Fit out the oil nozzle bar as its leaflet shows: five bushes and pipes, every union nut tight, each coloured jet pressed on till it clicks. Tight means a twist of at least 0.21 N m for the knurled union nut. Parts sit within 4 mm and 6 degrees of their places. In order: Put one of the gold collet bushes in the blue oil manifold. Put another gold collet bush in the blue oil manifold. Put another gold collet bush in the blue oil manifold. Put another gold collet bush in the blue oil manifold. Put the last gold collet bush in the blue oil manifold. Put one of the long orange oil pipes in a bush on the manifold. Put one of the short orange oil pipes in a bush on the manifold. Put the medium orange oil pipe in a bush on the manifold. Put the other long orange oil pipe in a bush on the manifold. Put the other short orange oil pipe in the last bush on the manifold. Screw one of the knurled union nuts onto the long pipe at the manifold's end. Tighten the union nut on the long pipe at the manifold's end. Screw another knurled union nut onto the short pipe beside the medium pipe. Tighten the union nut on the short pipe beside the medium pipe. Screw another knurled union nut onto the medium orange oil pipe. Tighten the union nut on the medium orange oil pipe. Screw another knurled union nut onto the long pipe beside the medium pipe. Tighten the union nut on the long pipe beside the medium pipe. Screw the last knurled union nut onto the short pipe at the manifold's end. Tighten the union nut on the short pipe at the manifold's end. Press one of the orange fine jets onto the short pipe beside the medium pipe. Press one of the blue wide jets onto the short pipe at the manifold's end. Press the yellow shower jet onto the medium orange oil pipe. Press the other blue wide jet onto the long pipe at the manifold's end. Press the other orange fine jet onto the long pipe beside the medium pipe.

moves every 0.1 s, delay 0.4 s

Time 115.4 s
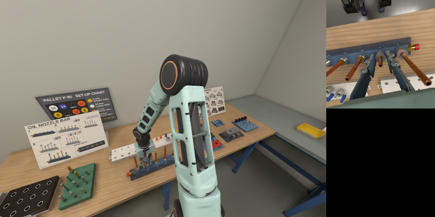C533 R473664346499600500407499464031e510520317

R500501500500560500500
R500501500500559500500
R500501500500559500500
R500501500500559500500e483500490
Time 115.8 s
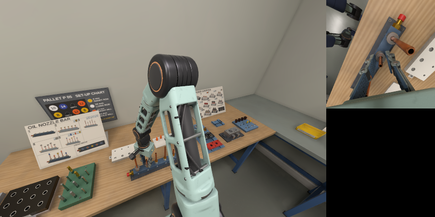C533 R473665346500600500413500549031e503518313

R500501500500559500500
R501501500500560500500
R501501500500560500500
R500501499500559500500
